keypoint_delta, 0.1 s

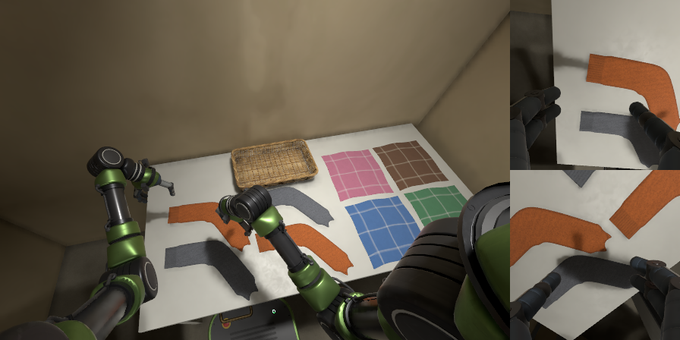R -66 747 294, 0 100 0, 88 0 -47, 82, tips 0 -50 146, 12 49 147, -12 49 147. L -362 747 404, 0 100 0, 98 0 21, 82, tips 0 50 146, 12 -49 147, -12 -49 147. Base. Head -12 55. Camera 1748, 0 82 57, 100 0 0

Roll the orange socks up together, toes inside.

R500530500504501498496501502t500500500i500500500m500500500 L500529500504501501496501499t500500500i500500500m500500500 B500500500
